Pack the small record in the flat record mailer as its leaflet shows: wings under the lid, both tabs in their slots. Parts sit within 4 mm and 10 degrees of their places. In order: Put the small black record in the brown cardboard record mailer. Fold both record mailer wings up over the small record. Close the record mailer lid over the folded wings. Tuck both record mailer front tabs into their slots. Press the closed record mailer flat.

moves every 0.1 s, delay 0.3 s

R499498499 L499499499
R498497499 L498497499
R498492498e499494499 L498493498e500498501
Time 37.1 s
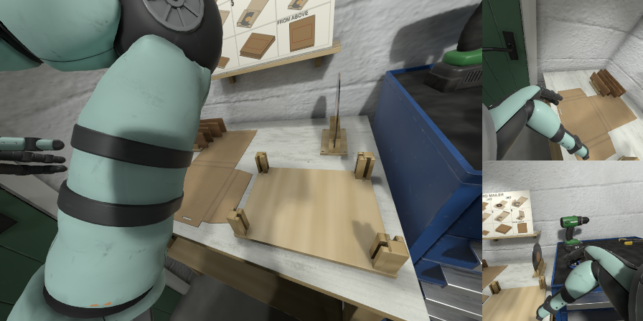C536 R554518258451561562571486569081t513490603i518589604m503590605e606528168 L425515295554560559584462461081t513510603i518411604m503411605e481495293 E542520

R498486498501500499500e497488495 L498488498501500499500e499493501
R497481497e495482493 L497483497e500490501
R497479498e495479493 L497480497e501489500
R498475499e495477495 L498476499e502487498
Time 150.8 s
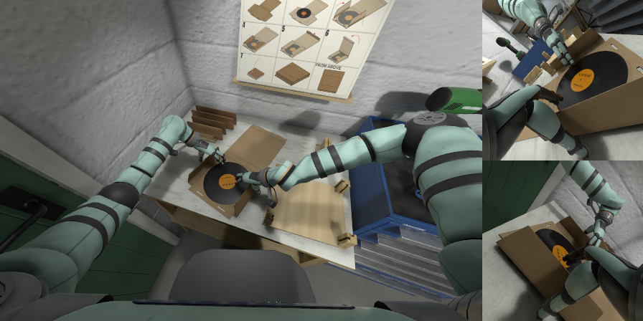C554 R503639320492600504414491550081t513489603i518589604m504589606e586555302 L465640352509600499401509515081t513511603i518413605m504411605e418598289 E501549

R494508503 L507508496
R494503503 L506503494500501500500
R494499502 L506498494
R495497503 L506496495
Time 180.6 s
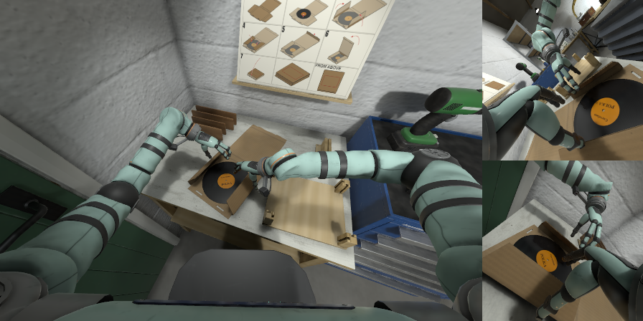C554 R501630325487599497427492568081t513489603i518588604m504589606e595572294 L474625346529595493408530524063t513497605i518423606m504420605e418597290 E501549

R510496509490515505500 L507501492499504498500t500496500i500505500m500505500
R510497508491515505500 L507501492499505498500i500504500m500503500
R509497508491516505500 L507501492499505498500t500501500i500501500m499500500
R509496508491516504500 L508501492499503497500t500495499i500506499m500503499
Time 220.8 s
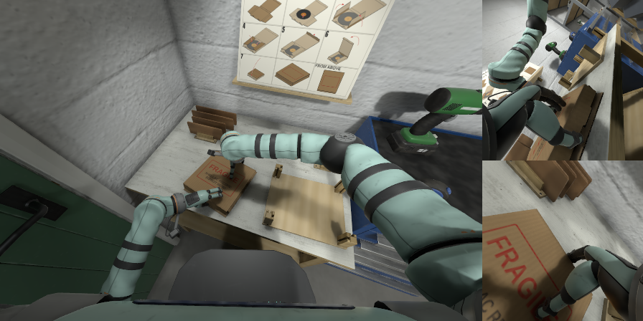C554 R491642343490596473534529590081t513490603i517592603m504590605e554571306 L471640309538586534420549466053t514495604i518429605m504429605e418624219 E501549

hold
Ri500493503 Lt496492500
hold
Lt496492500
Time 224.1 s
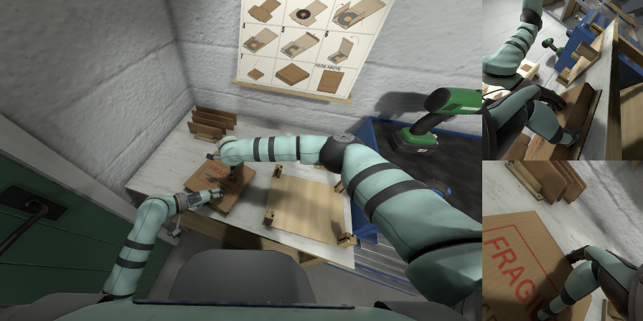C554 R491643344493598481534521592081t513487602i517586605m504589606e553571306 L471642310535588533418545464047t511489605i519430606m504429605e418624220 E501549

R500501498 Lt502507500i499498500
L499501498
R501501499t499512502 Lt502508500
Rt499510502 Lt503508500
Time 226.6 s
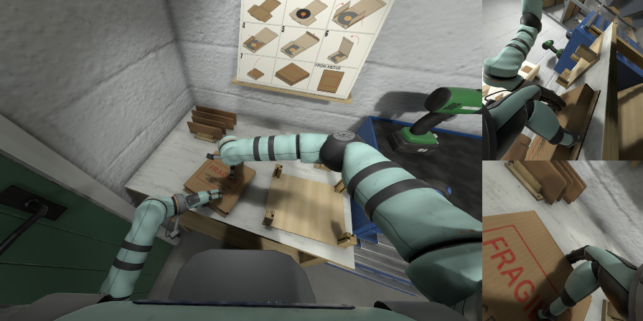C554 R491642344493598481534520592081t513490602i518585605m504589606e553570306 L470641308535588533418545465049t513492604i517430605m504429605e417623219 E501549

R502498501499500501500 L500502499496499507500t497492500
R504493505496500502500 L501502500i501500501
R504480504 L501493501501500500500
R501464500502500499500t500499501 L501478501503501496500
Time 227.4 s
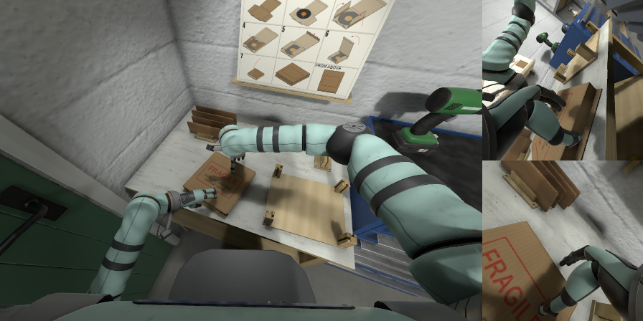C554 R492632345492598480534522591076t512493604i518575607m504589606e555565307 L466636306526592529415536461051t513493604i518429606m503430605e413622220 E501549

Rt500499500
R500499499
R501499497501498500500 L501499503500501500500
R503499494505492501500 L505498516499504500500e500502525
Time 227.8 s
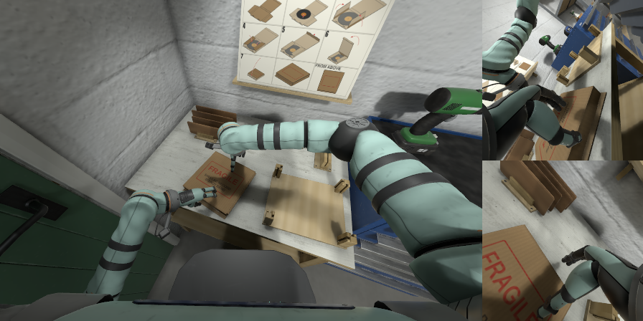C554 R493631345493598481534521592081t512490603i518587605m504589606e556562308 L466634307527592529415537462051t513493604i518429606m503430605e412622221 E501549

R505500491508487501500 L509496529499507500500e499502542
R506501491509485501500 L510496534499508499500e498499548
R506501491509484501500 L510497535499508499500e499496547
R506500489509484501500 L510496535499508500500e502494546
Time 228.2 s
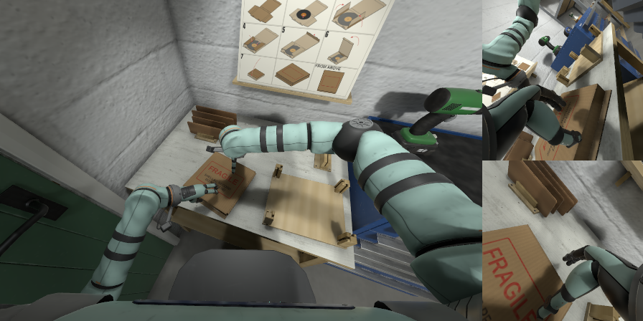C554 R493631344494599485526516595081t512490603i518589604m504589606e558563308 L468634312528592527414537465050t513493604i518429606m503430605e412623226 E501549

R506500488509484501500 L509495534499507500500
R505500489509484501500 L508496533500507500500
R505501490509485501500 L505497532500508499500
R506501490509485501500 L495497530501508498500
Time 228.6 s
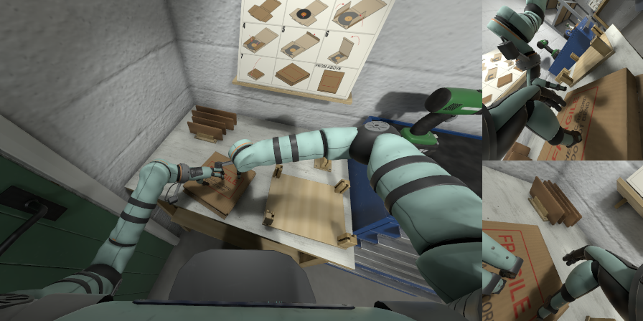C554 R495632340495600498502502600081t512490603i518589604m504589606e567564307 L472633327532592521410537476050t513493604i518429606m503430605e412621247 E501549

R506501490509484501500 L486498528502508497500
R506501489509484501500 L479499526502508496500
R506501489509484501500e516499495 L475499525502508496500
R506501489509484501500 L474500524503508496500
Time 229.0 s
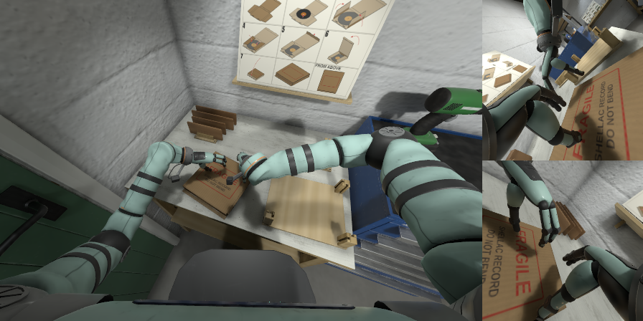C554 R497632336492599511478488597081t512490603i518589604m504589606e575566305 L471633342537591517409539487050t513493604i518429606m503430605e413615264 E501549

R505503491508486501500 L476502522503507496500
R503512495505492500500 L487510512
R500518499 L499517501
R494511503 L506511495500500501500
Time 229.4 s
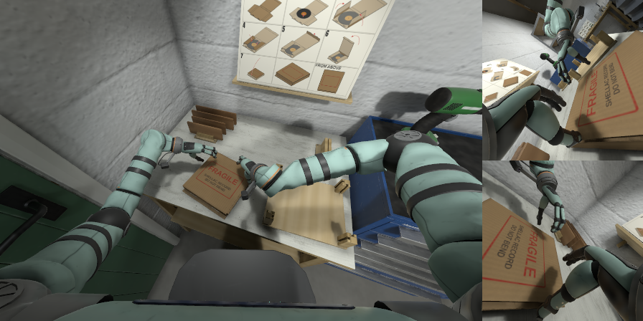C554 R500633332487597522456475586081t512490603i518589604m504589606e583566302 L461633353545588515411546500050t513493604i518429606m503430605e412608276 E501549

R490502505 L510502492
R489497505 L511498492
R491497504e489496505 L509497493
R496498503t502502501e494497503
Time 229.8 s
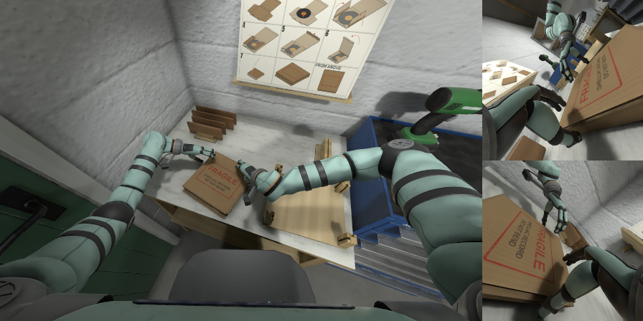C554 R498639333487596524452472583081t512490603i518589604m504589606e583570300 L461638354546587514412547503050t513493604i518429606m503430605e414606279 E501549

Re498499501 Lt502496500
Rt503505502 Lt502495501
R502498498t503506502 L500498500t503494501
R508498494t504507502 L493498504t503493501
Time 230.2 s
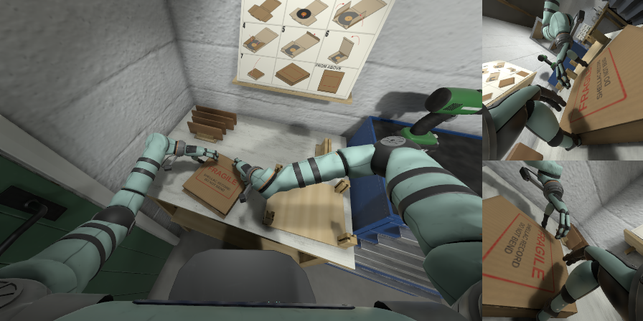C554 R495638334487596524452473583081t511486602i518589604m504589606e580570302 L463638352546588514411546503054t511496604i518429606m503430605e415608277 E501549

R513498491t504506502 L488498507t503493500
R510498493t501502501 L491498504t501498500
Rt499498500 Lt500501500
Lt499503500
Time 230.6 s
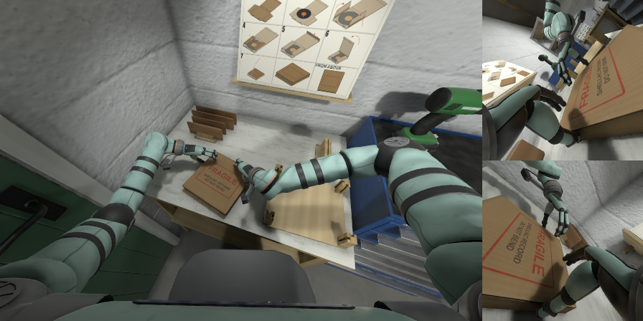C554 R498638333487596524452472583081t514491603i518589604m504589606e581570301 L461638353546588514411546502049t513491605i518429606m503430605e414607278 E501549

hold
Rt499499500
hold
R501499499
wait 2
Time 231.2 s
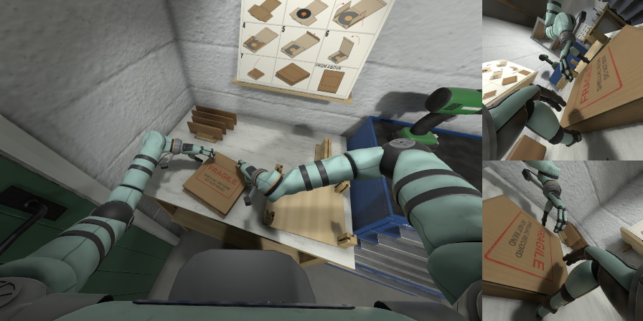C554 R499638332487596524452472583081t513490603i518589604m504589606e584570300 L460638354546588514411546502050t513492605i518429606m503430605e414606280 E501549

hold
hold
hold
hold
R501498499
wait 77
R501482499 L500482501
R503465498e506476504 L500465501
R507461495500501500500e509470503 L500464492500499501500
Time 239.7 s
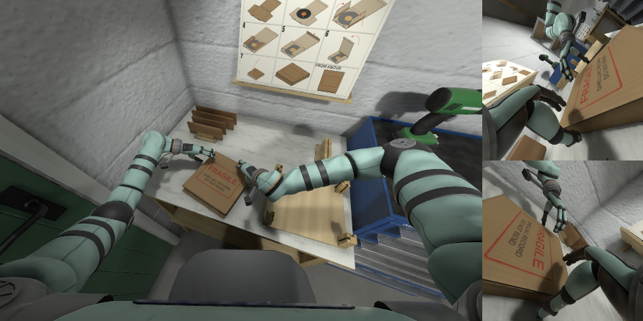C554 R500638332487596524452472583081t513489603i518589604m504589606e584570300 L460638354546588514411546502050t513492605i518429606m503430605e414606280 E501549

R510463493 L501470483500498502500e488504487
R511463492 L501472479500497502500e488505485
R511466492 L501475480500497501500
R507479495 L501484488500498500500
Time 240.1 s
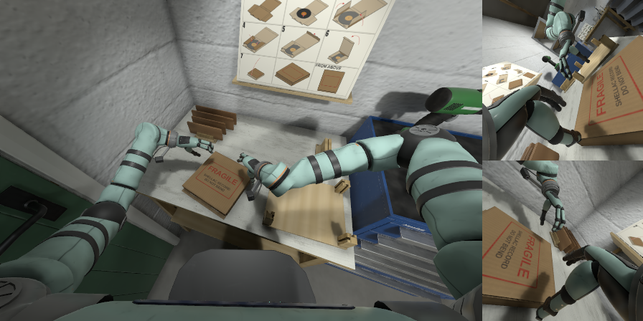C554 R502625331487596524453472584081t513489603i518589604m504589606e587561301 L459626353545588515411545501050t513492605i518429606m503430605e410604279 E501549

R503493498 L501494496
hold
hold
hold
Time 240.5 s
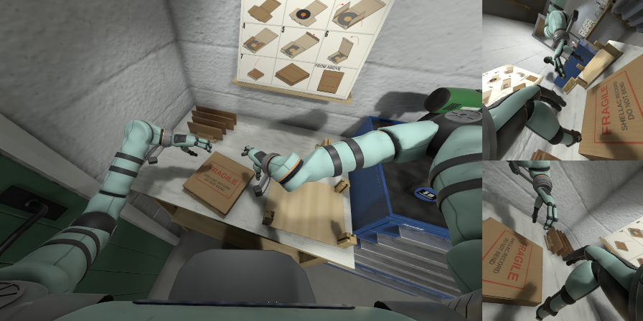C554 R505614329487596524453472584081t513489603i518589604m504589606e592552300 L460618347542589517410543498050t513492605i518429606m503430605e405606274 E501549

hold
hold
hold
hold
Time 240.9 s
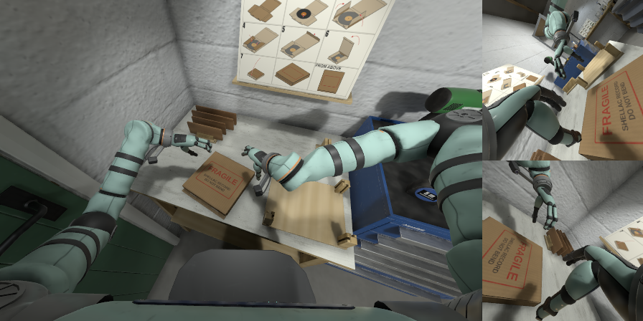C554 R505614329487596524453472584081t513489603i518589604m504589606e592552300 L460618347543589517410544498050t513492605i518429606m503430605e405606273 E501549

hold
hold
hold
hold
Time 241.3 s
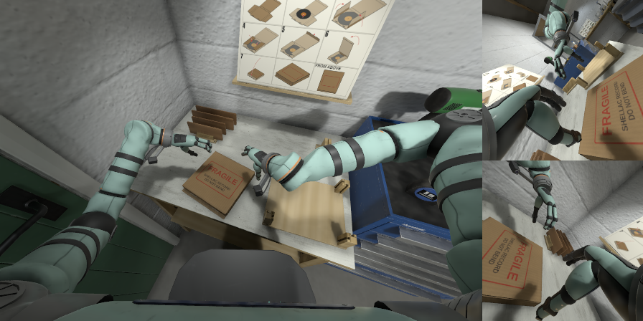C554 R505614329487596524453472584081t513489603i518589604m504589606e592552300 L460618347543589517410544498050t513492605i518429606m503430605e405606273 E501549

hold
hold
hold
hold
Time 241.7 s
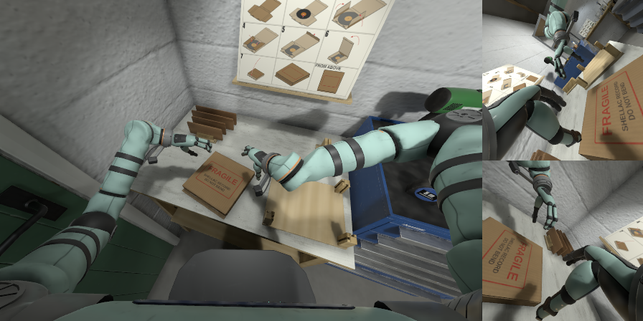C554 R505614329487596524453472584081t513489603i518589604m504589606e592552300 L460618347543589517410544498050t513492605i518429606m503430605e405606273 E501549

hold
hold
hold
hold
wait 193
done
